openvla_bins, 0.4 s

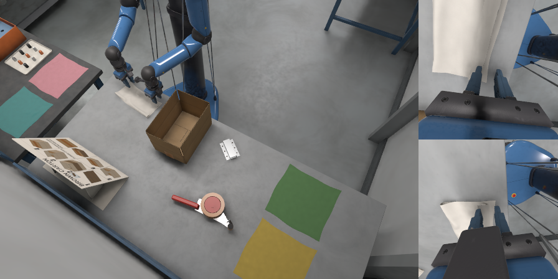R -460 -328 1526, 11 46 88, 53 -77 34, 29. L -293 -228 1469, -1 39 92, 54 -77 33, 30. Base. Camera 1239, -5 -43 -90

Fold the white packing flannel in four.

130 130 125 132 130 144 135 118 135 124 125 139 139 137 128 128 128
